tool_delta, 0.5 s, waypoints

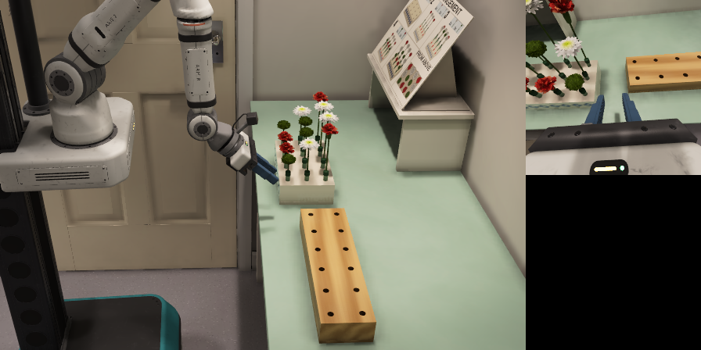R 36 820 1313, 74 67 6, 8 0 -100, 32. Base. Camera 1750, 1 53 85, 100 -2 0

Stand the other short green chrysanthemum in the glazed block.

R538579496497500502500 B500500500
